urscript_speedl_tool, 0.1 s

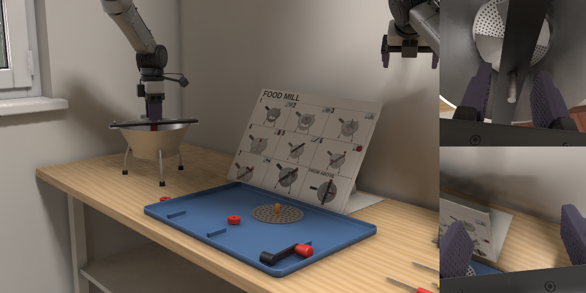R 441 70 1188, 28 70 66, 92 0 -38, 94. L -200 253 1515, 0 100 0, 28 0 -96, 44. Base. Camera 447, 0 23 97, 100 0 0

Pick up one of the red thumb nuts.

speedl(in_tool([0.000, 0.000, 0.000, 0.00, 0.00, 0.00]), a=5) # right
rq_move(0) # right
speedl(in_tool([-0.009, 0.054, -0.155, 0.03, 0.00, 0.48]), a=5) # left
rq_move(28) # left
set_base([0.000, 0.000, 0.00])
